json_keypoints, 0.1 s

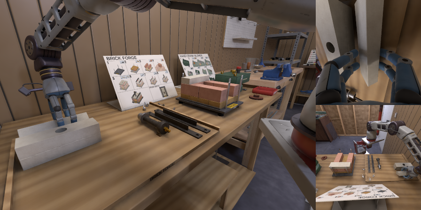R 942 -38 878, -32 18 -93, 82 -44 -37, 45, tips 18 -30 147, 18 31 147, -18 31 147, -18 -30 147. Base. Camera 501 288 1096, 30 -89 -34, -95 -32 -1
{"arm": {"points": [980.0, -59.6, 989.2, 914.7, -23.9, 889.5, 968.4, -52.4, 865.6], "thumb": [18.4, -30.3, 146.5], "index": [18.4, 30.9, 146.6], "middle": [-18.4, 30.7, 146.8], "ring": [-18.4, -30.3, 146.7]}, "base": [0.0, 0.0, 0.000]}

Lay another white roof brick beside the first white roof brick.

{"arm": {"points": [980.1, -59.5, 989.8, 915.2, -23.9, 890.0, 968.5, -52.2, 866.3], "thumb": [18.3, -30.5, 146.5], "index": [18.4, 30.6, 146.5], "middle": [-18.4, 30.3, 146.5], "ring": [-18.4, -30.8, 146.7]}}
